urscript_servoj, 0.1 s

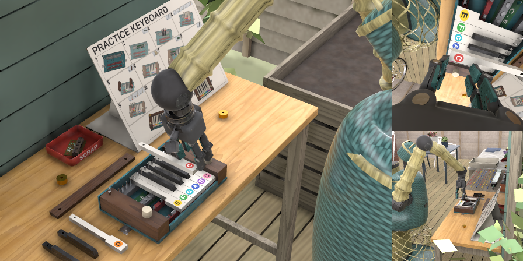R joints 154 -4 52 114 -32 -66 161, 485 115 118, 0 -32 -95, 100 -1 0, 47. Torso joints 429. Camera -189 1017 1049, 47 -64 -61, -80 -60 0
servoj([2.6900, -0.0759, 0.9029, 1.9942, -0.5565, -1.1460, 2.8051])
rq_move(148)
set_torso([0.429])

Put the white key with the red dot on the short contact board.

servoj([2.6589, -0.1645, 0.9446, 1.9089, -0.5237, -1.1514, 2.8359])
rq_move(170)
